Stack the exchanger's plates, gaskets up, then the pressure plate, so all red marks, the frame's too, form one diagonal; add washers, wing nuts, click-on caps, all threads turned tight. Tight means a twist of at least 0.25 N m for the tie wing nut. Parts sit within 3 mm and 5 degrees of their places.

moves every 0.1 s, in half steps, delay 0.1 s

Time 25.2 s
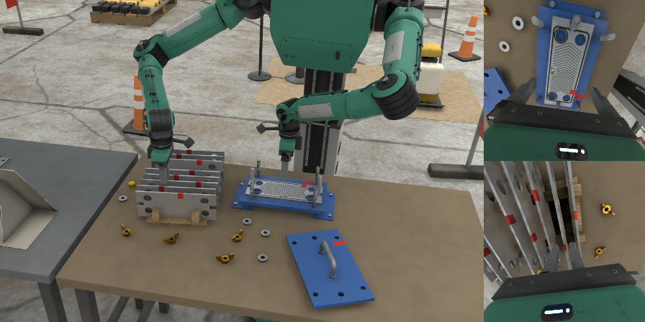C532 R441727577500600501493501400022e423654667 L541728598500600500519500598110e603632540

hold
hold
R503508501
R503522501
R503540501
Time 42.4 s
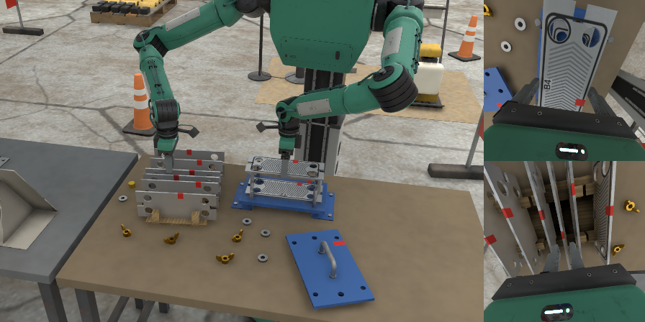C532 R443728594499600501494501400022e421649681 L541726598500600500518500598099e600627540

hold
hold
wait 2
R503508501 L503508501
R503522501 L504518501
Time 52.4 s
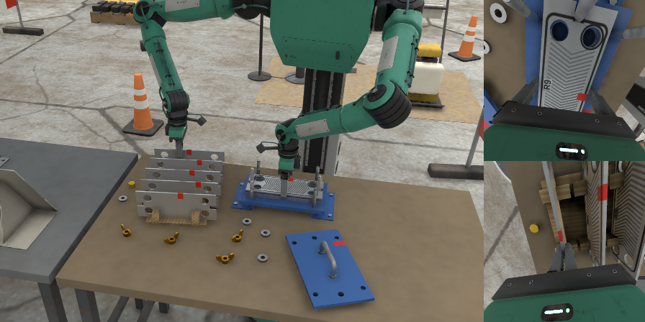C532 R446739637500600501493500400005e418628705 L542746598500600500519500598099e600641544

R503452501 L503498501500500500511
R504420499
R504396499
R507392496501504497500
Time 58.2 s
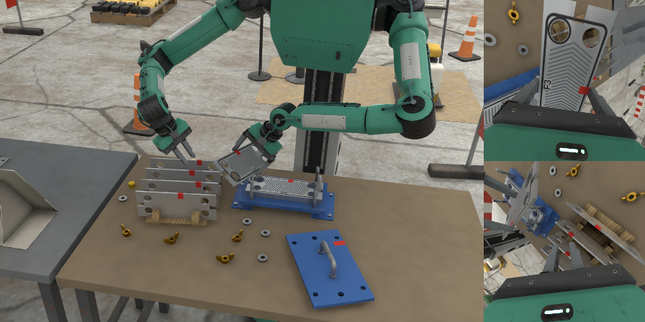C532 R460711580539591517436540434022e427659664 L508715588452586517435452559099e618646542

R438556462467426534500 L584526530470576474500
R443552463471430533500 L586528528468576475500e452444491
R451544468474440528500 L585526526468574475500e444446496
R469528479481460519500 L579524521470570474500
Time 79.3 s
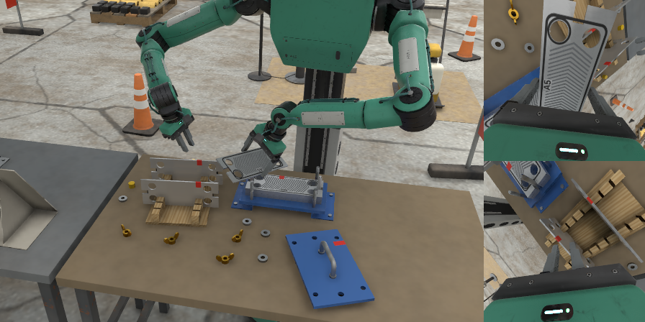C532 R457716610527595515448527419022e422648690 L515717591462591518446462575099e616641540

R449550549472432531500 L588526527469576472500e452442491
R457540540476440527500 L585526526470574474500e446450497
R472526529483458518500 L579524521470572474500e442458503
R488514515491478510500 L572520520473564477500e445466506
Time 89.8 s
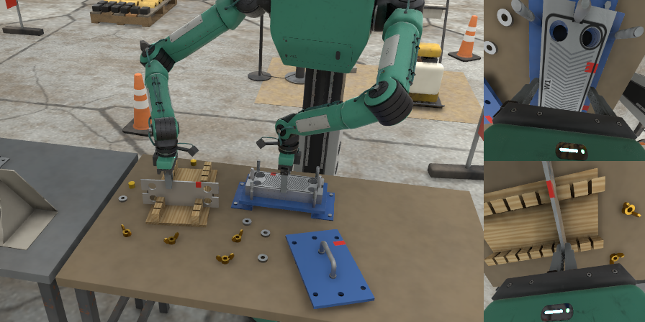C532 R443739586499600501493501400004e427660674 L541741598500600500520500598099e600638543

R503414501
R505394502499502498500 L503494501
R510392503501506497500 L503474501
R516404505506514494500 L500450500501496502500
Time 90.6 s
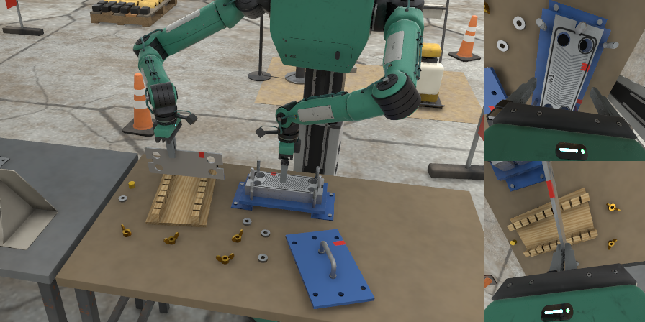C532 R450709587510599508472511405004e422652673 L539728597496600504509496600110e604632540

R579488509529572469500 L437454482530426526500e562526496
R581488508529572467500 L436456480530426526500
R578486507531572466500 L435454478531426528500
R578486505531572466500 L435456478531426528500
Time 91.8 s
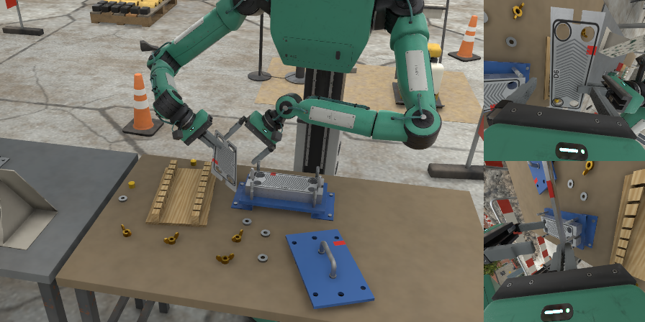C532 R486704589570571502429570500004e431667680 L500700582431573503428431505110e626662550

hold
L503498501
hold
hold
L496506501
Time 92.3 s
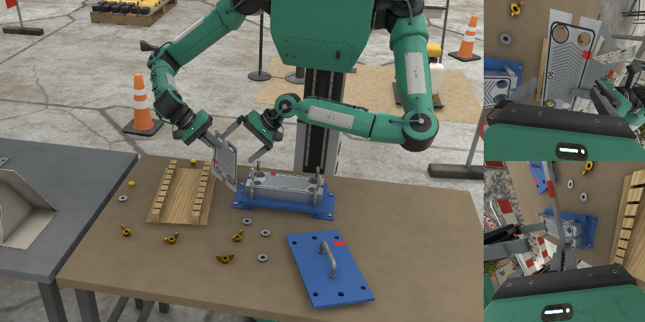C532 R486704589570571501429570500004e432666680 L498699581429571500429429499110e626664552

L488514502
L478524503
L469530502499502498500
L470532500
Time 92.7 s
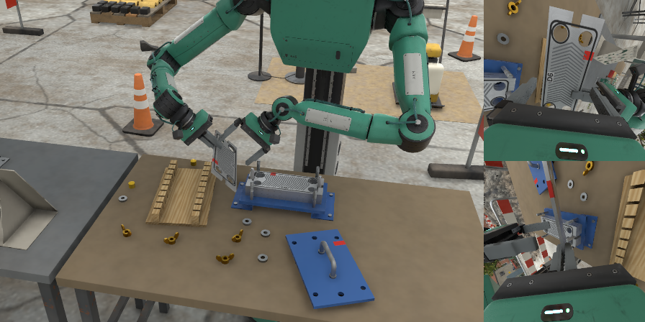C532 R486704589570571501429570499004e431666680 L495702581429571500429429499110e624665553

L477526500
L488516502
L497504503498500501460
L503498501498500501460
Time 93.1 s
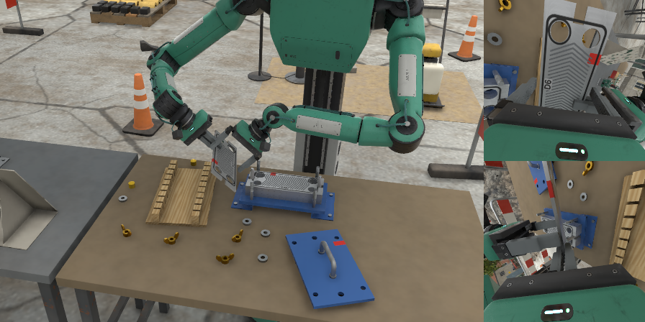C532 R486704589570571501429570499004e431666680 L490707581430571501429430500110e619667555

L504498501500500500460
L503498501500500500490
L503498501500500500490
L503498501500500500490
R503498501500500500518
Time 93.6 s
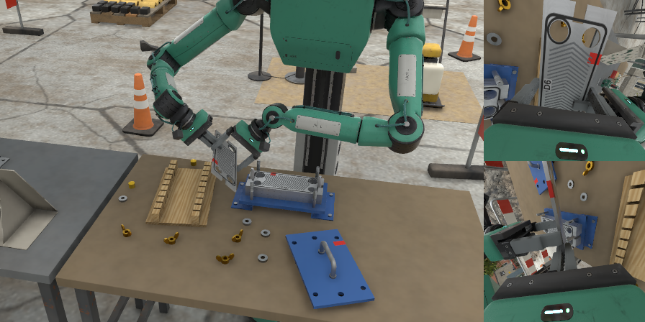C532 R486704589570571501429570499004e432666680 L490707581430571500429430500099e618667555

hold
hold
hold
R501496502
R490484501
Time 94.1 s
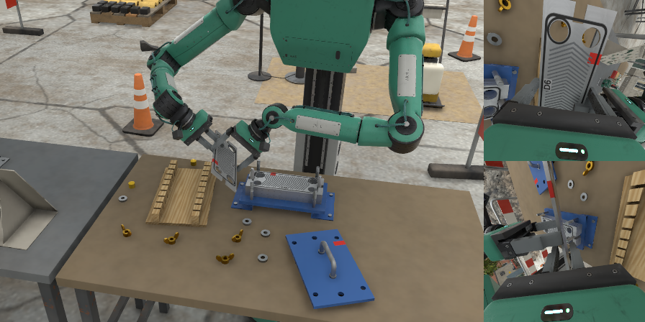C532 R486704589570571501429570500022e431666680 L490708581430572500428430500099e618667555

R475472502
R448466503499500504500 L510500505497506499500e501486489
R425472504499500509500 L518504509494514496500
R406504509500500519500 L537510517486532490500
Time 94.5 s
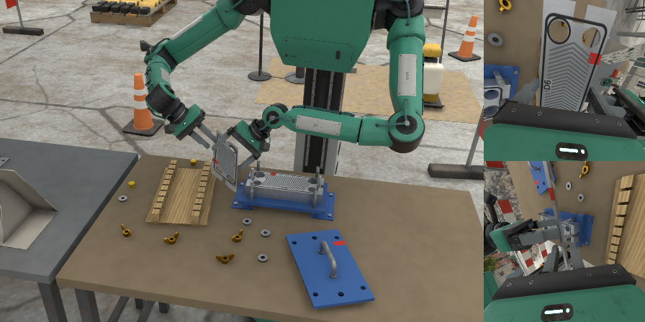C532 R478698589569572501428569499022e429663681 L491708581431572501428431503099e618667555

R398538512500500525500 L555516525480552484500
R394560513502500529500 L572522530473566477500e499416448
R392568512500500530500 L580526530470572474500e489408449
R388574513500500532500 L585528532469576472500e479412458
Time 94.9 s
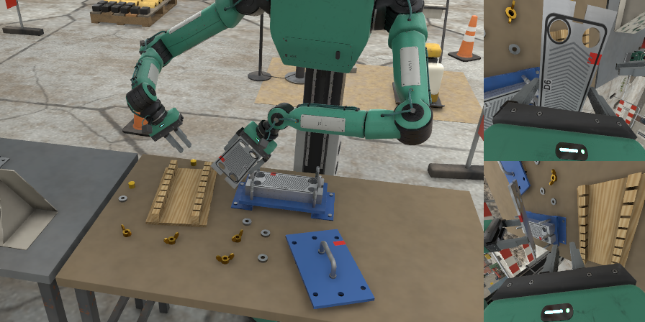C532 R456707591555583501417555500022e425656683 L502713586443581513429444542099e620655547

R389574515500500532500 L585528532469576472500e473422469
R390574512498500532500 L584528530470576474500e465430478
R394576511498500532524 L586526528470574474500
R396578510499500534500 L587526525469574472500
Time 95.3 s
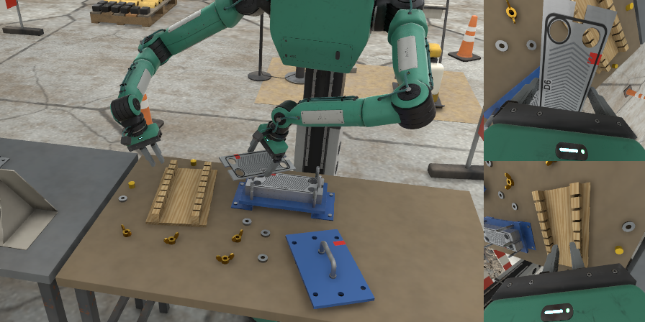C532 R432723593536593501407536499022e424655684 L519719592469593518456469584099e615639540

R398580510499502534500 L585526526469574472500
R398584512498502532500 L580524523470572474500e439454502
R405586512500500532500 L570520520473564477500
R423582509500500530500 L551512512482546483500
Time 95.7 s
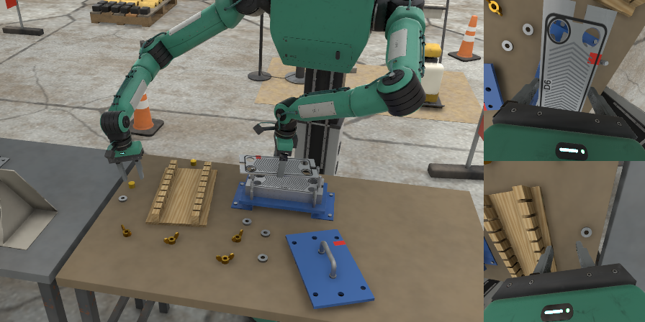C532 R409740596515599501401515499046e425657682 L536725597493600507502493600099e605629539

R444572504500500523500 L532506508489526491500
R473548501499500515500 L516502503494512496500
R493522498499500509500
R503506501
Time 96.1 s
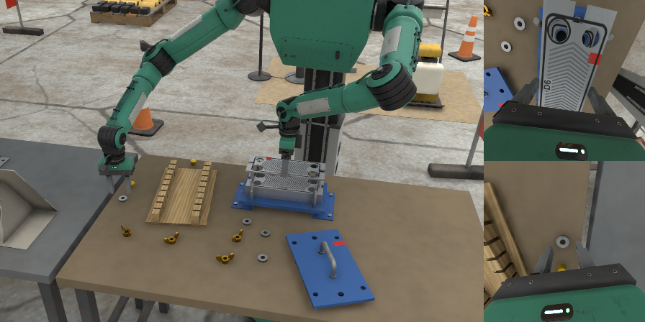C532 R399754597501600501400501499046e428662677 L541726598501600500519500598099e599626540

R503500501
hold
hold
hold
hold
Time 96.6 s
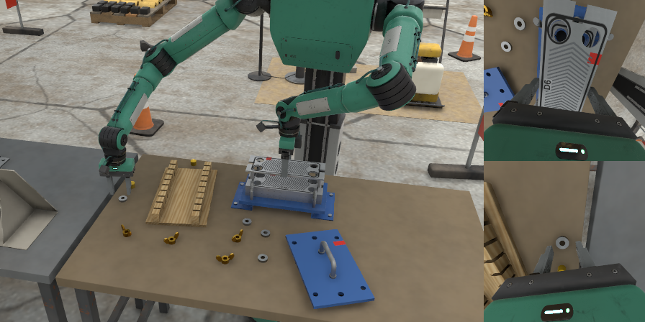C532 R399754597500600501400500499046e429663677 L541726598501600500519500598099e598626540

hold
R504496501
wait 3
L504508501
L505518502
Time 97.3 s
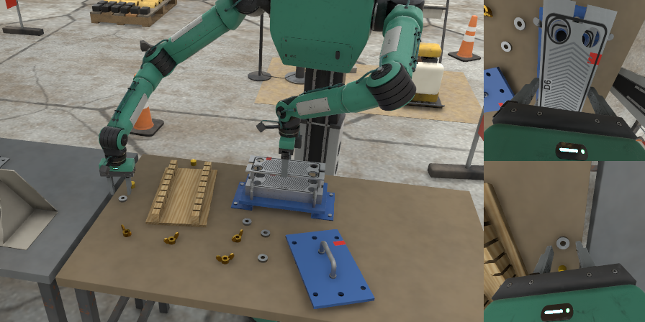C532 R399754596500600501400500499046e429663677 L541726598501600500519500598099e598626540

L505524502
L503524501
L502528499
L503536501
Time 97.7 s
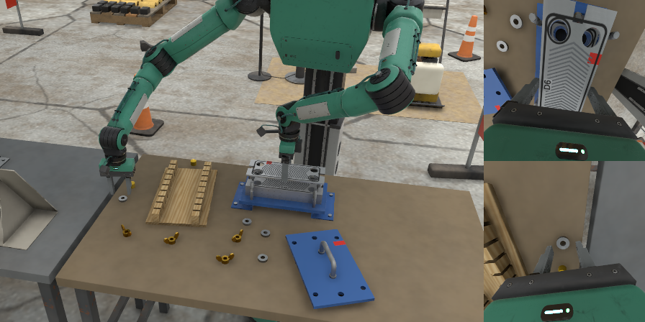C532 R399754596500600501400500499046e429663677 L542731598501600500519500598099e598629541

L503538501
L503536501
L503522501e493508504
L503508501500500500511e494500502
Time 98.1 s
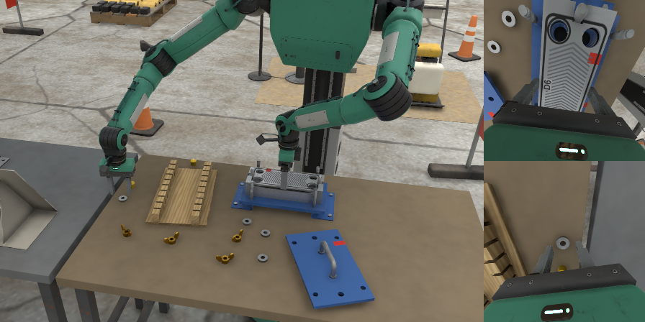C532 R399754596500600501400500499046e429663677 L541739598501600500519500598099e598635543

hold
hold
hold
hold
hold
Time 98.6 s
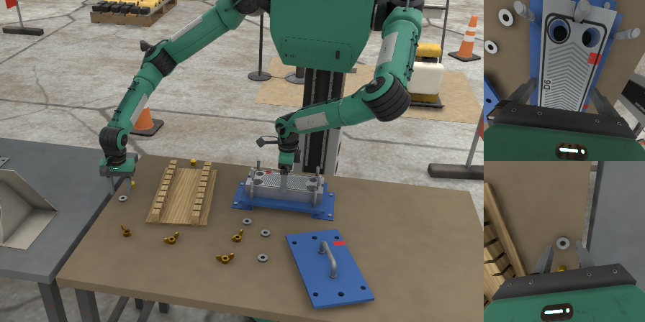C532 R399754596500600501400500499046e429663677 L541740598501600500519500598110e598635543

hold
L503494501
L503484501
L502450499499502504500
L502416495499508509500
L512402468494520519500e548420467
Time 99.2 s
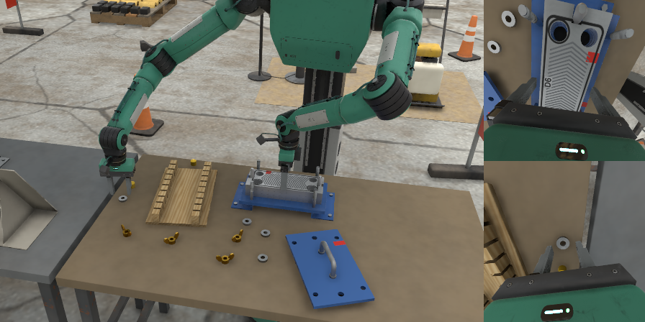C532 R399754596500600501400500499046e429663677 L541736598500600500520500598110e599632542

L524412439491530530500e583412463
L535448410486536539500
L543482392483540544500
L547506384480542545500e692522500
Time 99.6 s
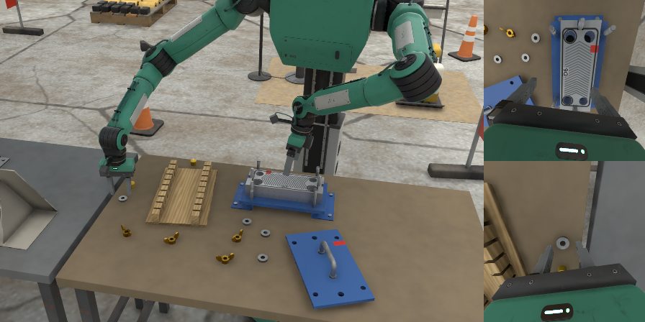C532 R399754596500600501400500499046e429663677 L545719586480598496537512592110e615617535

L546516383474540543500e699548520
L547524385468538543500
L545526385466536543460
L543530390464534544460
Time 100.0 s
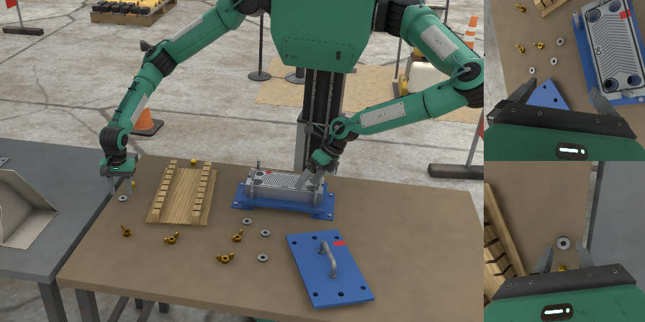C532 R399754596500600501400500499046e428663677 L554722562448585490554541574110e653622538

L543532392463532540460
L541530410465524533462
L534524425470518529500
L529524435475514526500
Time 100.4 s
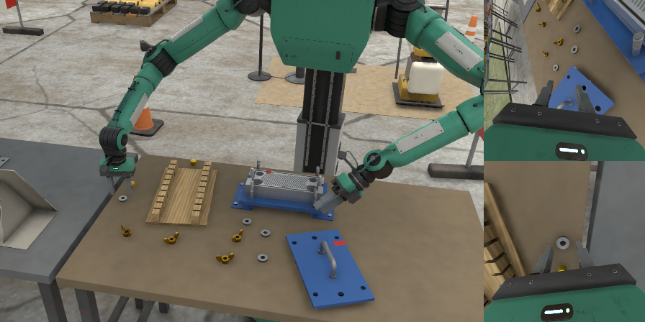C532 R399754596500600501400500499046e429663677 L562728540424564486552572547036e678636552

L530526435472514524500
L529528431471512527500e512604585
L533530430469510527500e490596571
L528528433469508527500
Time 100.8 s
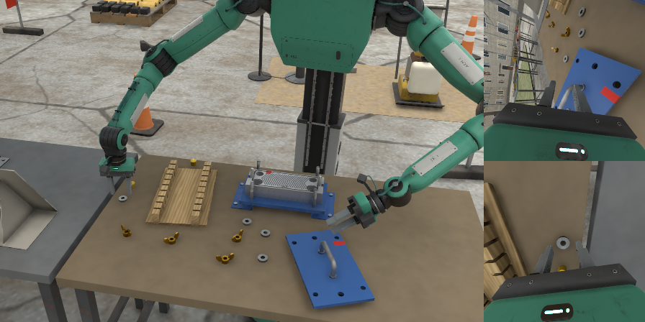C532 R399754596500600501400500499046e429663677 L568734526413546485541587526036e686656569

L524530447472506524500
L514522466482504517500
L506510487492502507500
hold
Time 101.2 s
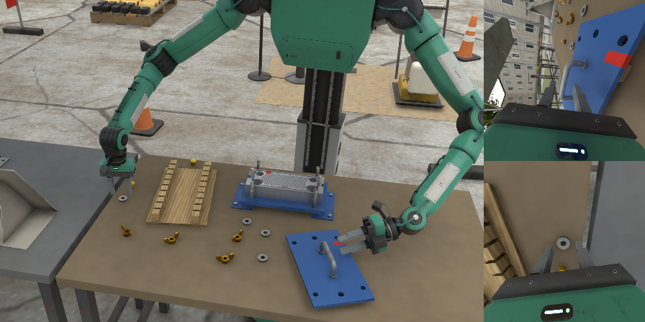C532 R399754596500600501400500499046e429663677 L573740514406528483527596507036e680671578

hold
hold
hold
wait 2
L498498501
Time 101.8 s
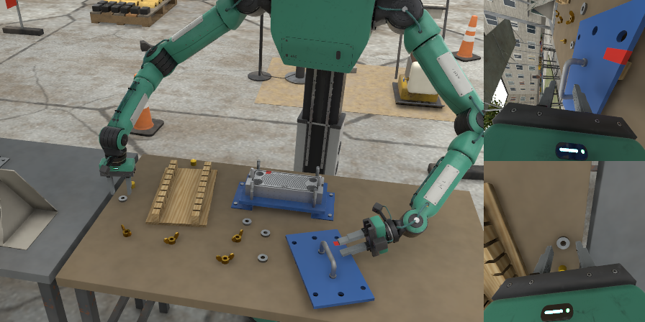C532 R399754596500600501400500499046e429663677 L573740514405527482526596506036e680671578

hold
hold
hold
L486502496
L472506493
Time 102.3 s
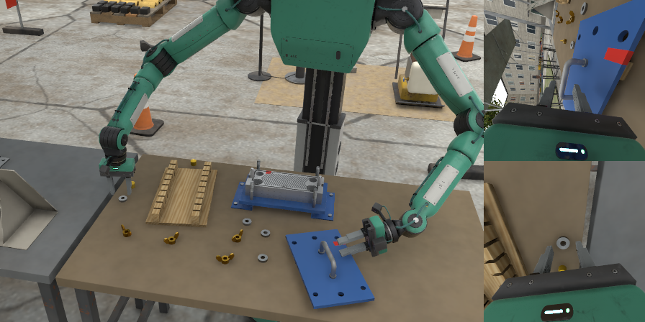C532 R399754596500600501400500499046e429663677 L573740514405527482527596506036e680671578

L461510490
L459510493
L463508496
L473506496
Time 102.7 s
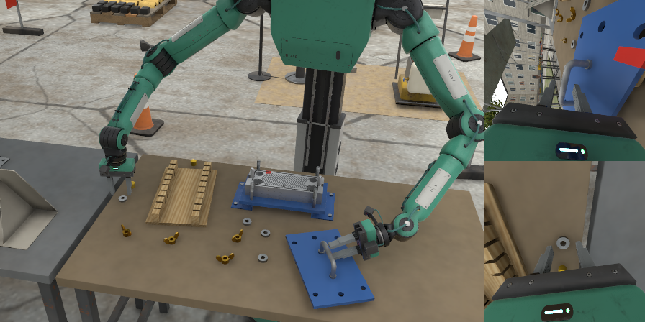C532 R399754596500600501400500499046e429663677 L565742512405527483526596506036e673674576

L487504500
hold
hold
L503498501500500500464
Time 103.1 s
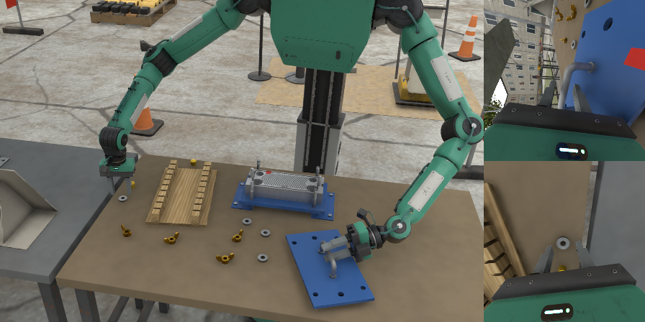C532 R399754596500600501400500499046e429663677 L561743511405527482527596506036e670676575

hold
hold
L501498502
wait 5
L501494502
L501488502
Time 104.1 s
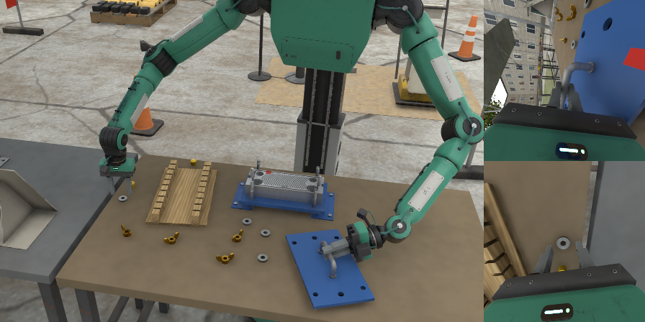C532 R399754596500600501400500499046e429663677 L561743511405527482527596506014e670676575

L501470502
L501448502
L500414500
L497384499
